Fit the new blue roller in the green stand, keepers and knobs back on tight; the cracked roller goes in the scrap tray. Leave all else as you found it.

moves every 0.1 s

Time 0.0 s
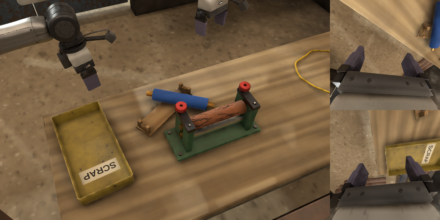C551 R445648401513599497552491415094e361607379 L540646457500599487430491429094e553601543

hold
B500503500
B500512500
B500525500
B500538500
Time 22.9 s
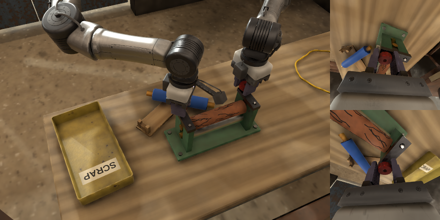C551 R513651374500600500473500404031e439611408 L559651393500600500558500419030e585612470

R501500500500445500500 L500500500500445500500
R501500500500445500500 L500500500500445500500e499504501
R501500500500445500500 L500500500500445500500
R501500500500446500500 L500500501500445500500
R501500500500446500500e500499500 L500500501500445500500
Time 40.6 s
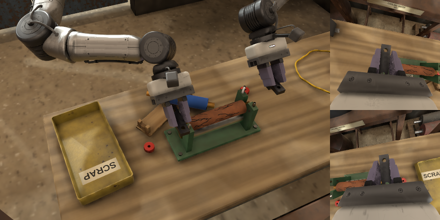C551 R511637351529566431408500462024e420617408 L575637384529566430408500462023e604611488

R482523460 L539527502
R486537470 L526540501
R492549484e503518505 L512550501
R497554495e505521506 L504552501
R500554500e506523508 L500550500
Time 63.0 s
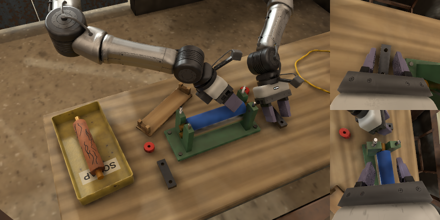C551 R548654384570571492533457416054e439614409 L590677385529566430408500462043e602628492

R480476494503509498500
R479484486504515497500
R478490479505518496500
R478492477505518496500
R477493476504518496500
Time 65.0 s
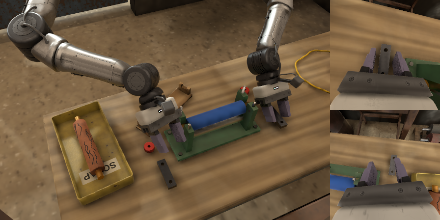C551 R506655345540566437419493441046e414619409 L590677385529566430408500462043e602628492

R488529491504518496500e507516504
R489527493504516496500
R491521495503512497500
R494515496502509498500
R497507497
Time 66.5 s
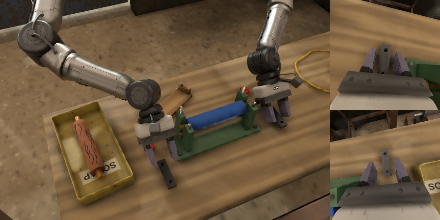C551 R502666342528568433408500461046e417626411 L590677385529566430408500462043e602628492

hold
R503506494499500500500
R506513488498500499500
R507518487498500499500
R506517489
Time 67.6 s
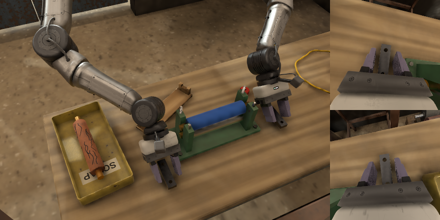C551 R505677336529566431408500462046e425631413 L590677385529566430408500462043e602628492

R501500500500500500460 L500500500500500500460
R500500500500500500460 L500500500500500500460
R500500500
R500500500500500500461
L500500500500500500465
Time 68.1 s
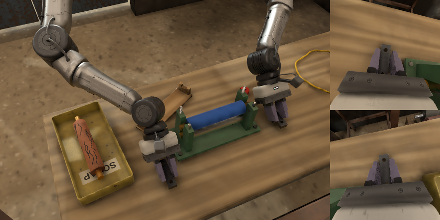C551 R505677336529566431408500462024e425631413 L590677385529566430408500462024e602628492

hold
hold
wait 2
R500488500 L500489500
R500475500 L500476500
R500458499 L501460499
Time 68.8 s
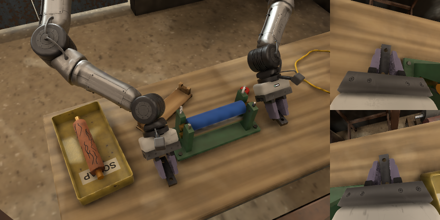C551 R505672336529566431408500461024e424629412 L590673385529566430408500462023e603626493

R501448498e492475491 L501450499
R501442499e492471491 L500444499
R502444503e494473492 L497444499
R506448514e495478494 L488448499
R512456526e497482496 L476454499
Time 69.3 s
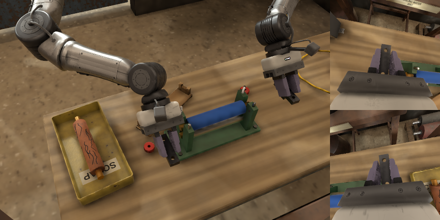C551 R506645338529566431408500462024e420616408 L588646385529566430408500462023e607614492

R517471538 L461468498
R521485546 L452483497
R521496548 L451495497
R519502543 L458502498
R513511528 L473511499
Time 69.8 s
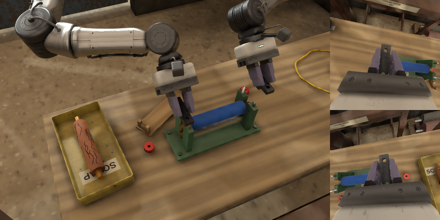C551 R515637360529566431408500462024e422615408 L566637384529566430408500461023e600611482

R508518515 L487518499
R503520505 L497519499
R501516502 L499515500
R500511499 L500510500
R500508499 L500506499
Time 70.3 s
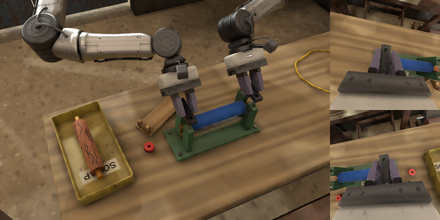C551 R517645364529566431408500462024e423620409 L563645384529566430408500462023e598615481

R501506500 L500505499
R500505500 L500505500
R500503500 L501504500
hold
R500500500
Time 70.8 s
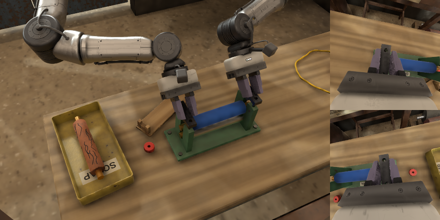C551 R517648364529566431408500462024e423621409 L563648383529566430408500462023e597616482

L500499500
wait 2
R500503499 L500503500
R500507500 L500507500
R500509500 L500509500
R500509500 L500508500
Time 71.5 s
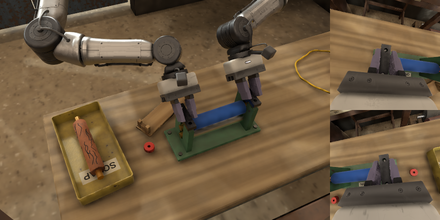C551 R517650364529566431408500462024e423622410 L563650383529565430408500462023e597618482

R500508500 L500508500
R501507500 L500508501
R501504500
Re500498499 L500502501
hold
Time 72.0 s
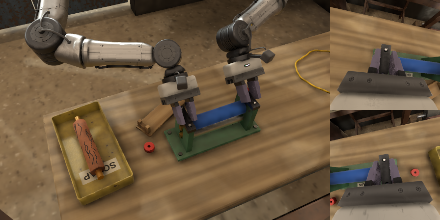C551 R517653364529566431408500462024e423623410 L563653383529566430408500462023e597619482

hold
R500501500500500500516 L500501500500500500516
hold
hold
hold
R500500500
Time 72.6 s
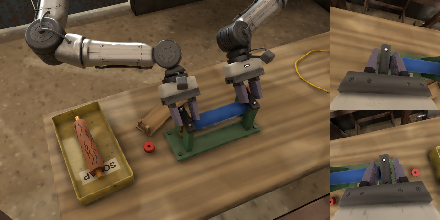C551 R517653364529566431408500462040e423623410 L563653383529566430408500462038e597619482

hold
R500498500500500500510 L499498501500500500510
R499490502 L499489503
R497481504 L499479506
R491474504501500500500 L500473514502500501500
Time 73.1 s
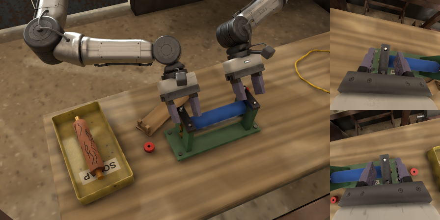C551 R516649365529566431408500462050e422622409 L562649385529566430408500462049e598618482

R483473503503500501500 L502473524504500502500
R469482497507500503500 L508483538507500503500
R457496492510500504500 L512496549510500504500
R453510489513500505500e465492502 L514508554513500505500
R456521490515500506500 L513517552515500506500
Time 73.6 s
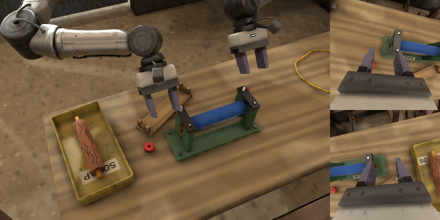C551 R500643363525576440408500461050e409616409 L566643405525576440408500462049e608612494

R469534493515500506500 L511531541515500506500
R481545497514500506500 L508544528515500506500
R492549501513500506500 L503552516514500505500
R497546502511500505500 L500550507511500505500
R499536501508500504500 L499540502508500504500
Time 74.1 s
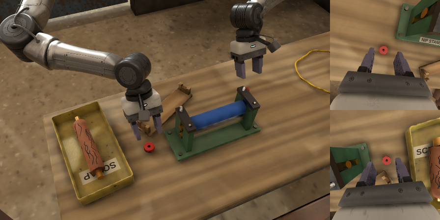C551 R490665361516591461408500461050e407622411 L569664418516590460408500462049e611619502

R499524501505500502500 L500528501506500502500
R500512501503500501500 L500514500503500501500
L500505500
R501500499
hold
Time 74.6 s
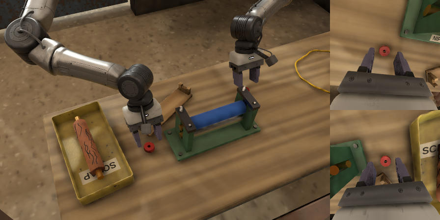C551 R490672362514593466408500461050e409624411 L569672418514593465408500462049e610622501

R500500500
hold
L500500500501500500500
R500502499503501501500 L500502499504500501500
R500505499507500503500 L500504499507500503500
R501507499512500505500 L501507498511500505500
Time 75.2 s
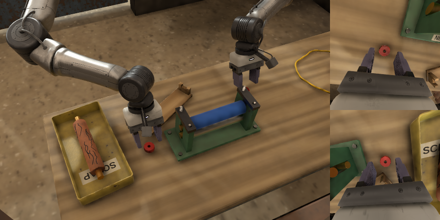C551 R490673361513595470408500462050e411624411 L569673418512595470408500462049e609622500

R501508499515500506500 L502509499515500506500
R502509499517500507500 L501509499517500507500
R501509499516500507500 L500509499516500507500
R501510500513500505500 L500509499513500505500
R500510500509500504500 L500510500509500503500
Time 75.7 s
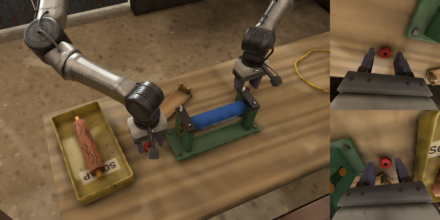C551 R491677361502600496408500462050e424623410 L570677417501600496408500462049e604622493

R500513500 L499513500
R500515499 L500516500
R500511500500500500500 L500511500500500500500
hold
hold
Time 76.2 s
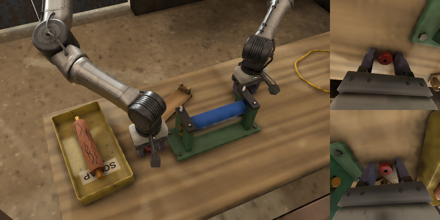C551 R491682361500600500408500462050e427625411 L570683417500600500408500462049e602625491

R500500499500500500460 L500500500500500500460
R499500500500500500460 L500500500500500500460
R500500501500500500460 L500500500500500500460
L500500500500500500460
R500500500500500500460 L500500500500500500464
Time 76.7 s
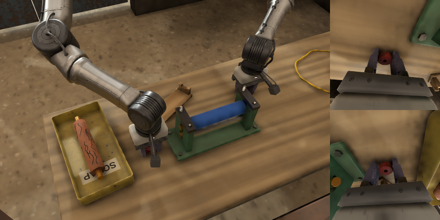C551 R491682361500600500408500462032e427625411 L570683417500600500408500462031e602625491

hold
hold
hold
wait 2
R500490500 L500489500
R500478500500499500500 L500478500500499500500
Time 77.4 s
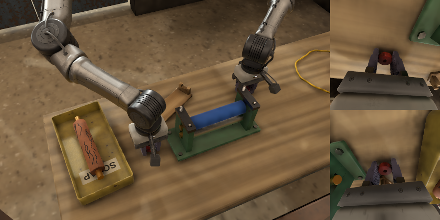C551 R491680361500600500408500462031e427625410 L570680418500600500408500462031e603624491

R501467499500493500500 L500467499500493500500
R501463499500487500500 L500463499500487500500
R500462500500483500500 L501461500500483500500e506480499
R499462500500482500500 L500460500500481500500e505481499
R501462500500481500500 L500462499500481500500e502484496
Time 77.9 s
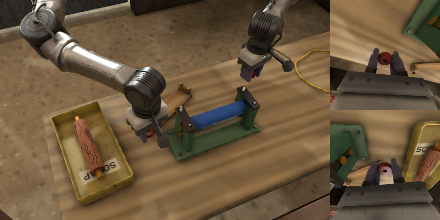C551 R491661361500600500421500439031e424616408 L570660417500600500421500439031e605616491

R503464501500481500500 L498464497500481500500e500486495
R505468503500481500500 L497468494501481500500
R508472505501481500500 L495471490501481500500
R513475508500481500500 L493476484500481500500
R519478511500481500500 L490480478500481500500
